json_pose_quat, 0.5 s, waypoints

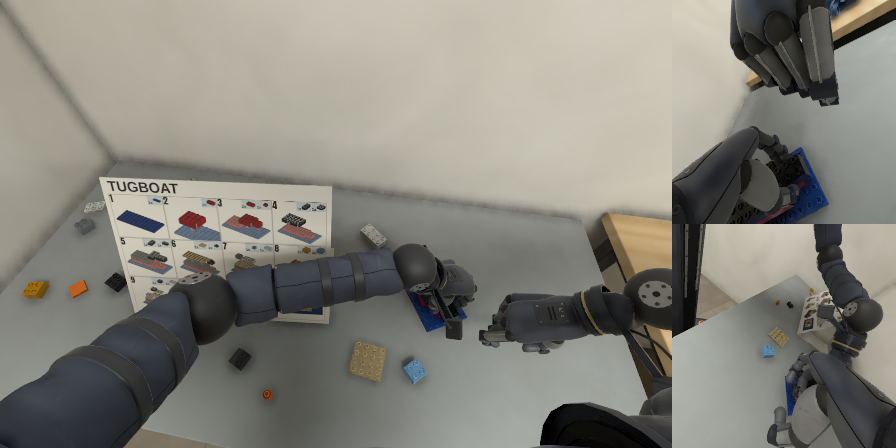R 244 -320 112, 0 0 -100, 27 96 0, 22, tips 17 21 106, 17 72 107, 6 43 74, -10 40 66, -21 39 59. L 355 -272 43, -1 -3 -100, -20 98 -3, 31, tips 15 -22 124, 23 -68 125, 6 -69 125, -10 -43 56, -22 -42 51. Base. Camera 124 -11 666, 60 -8 -79, -13 -99 0
{"right": {"position": [0.244, -0.320, 0.112], "rotation": [0.003, 0.137, 0.991, -0.002], "gripper": 0.022, "thumb": [0.017, 0.021, 0.106], "index": [0.017, 0.072, 0.107], "middle": [0.006, 0.043, 0.074], "ring": [-0.010, 0.040, 0.066], "little": [-0.021, 0.039, 0.059]}, "left": {"position": [0.355, -0.272, 0.043], "rotation": [0.007, 0.103, -0.995, 0.014], "gripper": 0.031, "thumb": [0.015, -0.022, 0.124], "index": [0.023, -0.068, 0.125], "middle": [0.006, -0.069, 0.125], "ring": [-0.010, -0.043, 0.056], "little": [-0.022, -0.042, 0.051]}, "base": [0.000, 0.000, 0.000]}

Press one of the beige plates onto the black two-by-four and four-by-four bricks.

{"right": {"gripper": 0.023, "thumb": [0.017, 0.020, 0.106], "middle": [0.006, 0.044, 0.074]}, "left": {"position": [0.353, -0.267, 0.066], "rotation": [0.007, 0.105, -0.994, 0.015], "gripper": 0.044, "thumb": [0.015, -0.018, 0.125], "index": [0.023, -0.076, 0.125], "middle": [0.006, -0.076, 0.125], "ring": [-0.010, -0.041, 0.062], "little": [-0.021, -0.040, 0.057]}}
